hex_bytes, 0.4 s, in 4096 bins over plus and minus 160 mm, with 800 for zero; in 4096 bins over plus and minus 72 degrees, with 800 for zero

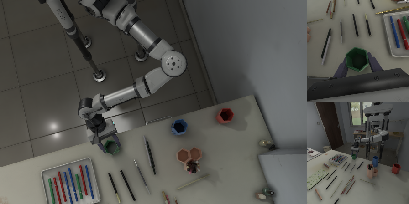R -188 1215 45, 31 74 -60, -89 1 -45, 53. Camera 1258, -1 98 19, 100 1 0

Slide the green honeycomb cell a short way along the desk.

7D08098338077FA7FD9A9
